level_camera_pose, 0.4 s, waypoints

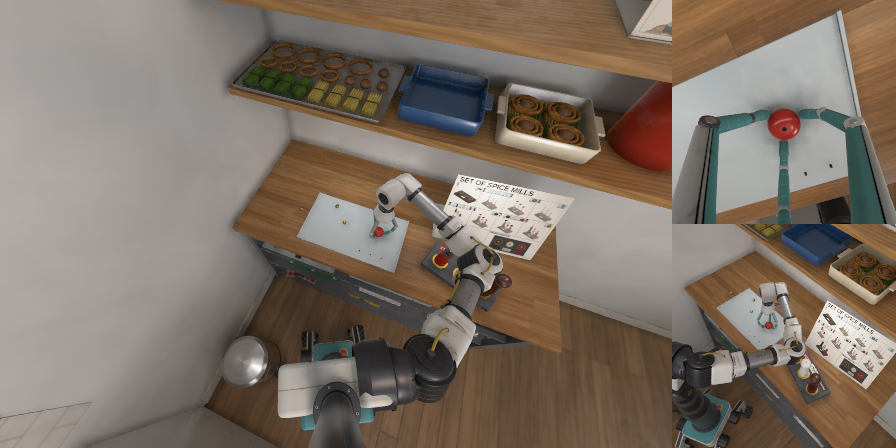R 189 985 506, 0 100 0, 29 0 -96, 52, tips 0 -32 200, 28 16 200, -29 16 200. Base. Camera 1010, 0 88 48, 100 0 0
R547746377500600500529500404052t500500500i500500500m500500500 B500500500

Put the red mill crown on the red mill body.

R547746377500600500529500404032t500511497i487492496m512493497
